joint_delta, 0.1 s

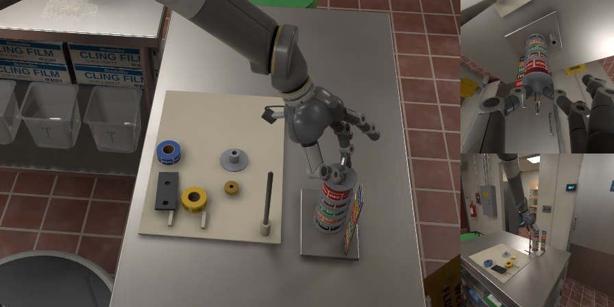R joints 35 52 21 91 109 -34 -164, 722 -316 201, 35 -41 -84, 80 59 5, 18, tips 0 -22 176, 30 94 176, 0 20 178, -30 94 177. Torso joints 987. Base. Camera 233 -884 1137, 26 57 -78, 91 -41 1

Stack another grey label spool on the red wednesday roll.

R493510489500478511521485t500507498i500500500m500489496r500500500 B500500500
